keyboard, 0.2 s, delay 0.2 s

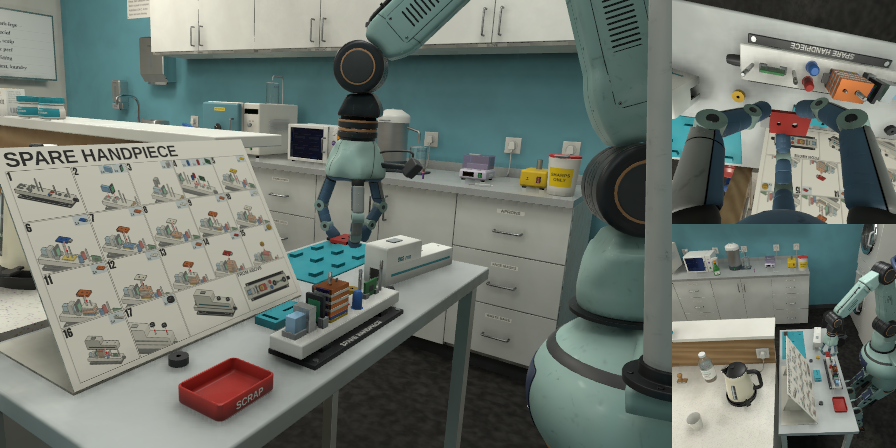R 32 195 804, -1 100 3, -82 1 -58, 33, tips 0 -24 146, 21 10 145, -23 12 146. Base. Camera 327, 1 22 98, 100 -4 0

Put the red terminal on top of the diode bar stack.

> a5 f7 s29 x15
